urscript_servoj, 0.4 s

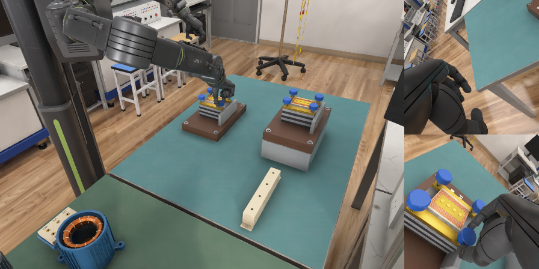R joints 95 56 -122 107 82 -26 4, 498 -182 108, -1 1 -100, 64 76 0, 15, tips 12 21 104, 13 59 106, 6 37 59, -8 34 54, -18 32 49. L joints 102 82 -115 125 65 -44 30, 453 289 181, 0 0 -100, -93 38 0, 16, tips 14 -20 90, 14 -59 92, 5 -36 62, -8 -34 55, -18 -33 50. Torso joints 739. Base. Camera 354 -1074 617, 7 81 -58, 99 -11 -3
servoj([1.6653, 0.9779, -2.1317, 1.8761, 1.4344, -0.4473, 0.0674]) # right
rq_move(209) # right
set_thumb([0.012, 0.021, 0.104]) # right
set_index([0.013, 0.059, 0.106]) # right
set_middle([0.006, 0.037, 0.059]) # right
set_ring([-0.008, 0.034, 0.054]) # right
set_little([-0.018, 0.032, 0.049]) # right
servoj([1.7841, 1.4377, -2.0127, 2.1876, 1.1401, -0.7742, 0.5292]) # left
rq_move(205) # left
set_thumb([0.014, -0.020, 0.090]) # left
set_index([0.014, -0.059, 0.092]) # left
set_middle([0.005, -0.036, 0.062]) # left
set_ring([-0.008, -0.034, 0.055]) # left
set_little([-0.018, -0.033, 0.050]) # left
set_torso([0.739])
set_base([0.000, 0.000, 0.0000])

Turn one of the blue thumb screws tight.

servoj([1.6657, 0.9779, -2.1319, 1.8764, 1.4315, -0.4480, 0.0712]) # right
rq_move(237) # right
set_thumb([-0.002, 0.027, 0.104]) # right
set_index([0.028, 0.053, 0.106]) # right
set_ring([-0.008, 0.034, 0.053]) # right
rq_move(206) # left
set_thumb([0.014, -0.019, 0.090]) # left
set_middle([0.006, -0.036, 0.062]) # left
set_little([-0.018, -0.033, 0.049]) # left
set_base([0.000, 0.000, 0.0003])
